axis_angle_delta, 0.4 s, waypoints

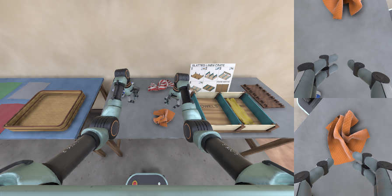R 596 -184 129, -13 13 -98, 69 72 0, 38, tips 0 -28 146, 12 27 147, -12 27 147. L 629 98 157, -1 -22 -98, -94 34 -6, 19, tips 0 18 146, 12 -18 146, -12 -18 147. Base. Head 0 48. Camera 131 0 732, 67 0 -74, 0 -100 0

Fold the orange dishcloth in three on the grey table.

right position: 0.3 -1.7 -2.3; rotation: -0.07 -0.18 0.98 25.3; gripper: 3.8; thumb: 0.0 0.0 0.0; index: 0.0 0.0 0.0; middle: 0.0 0.0 0.0
left position: 0.0 0.0 0.0; thumb: 0.0 0.1 0.0; index: 0.0 0.0 0.0; middle: 0.0 0.0 0.0
base: 0.0 0.0 0.0
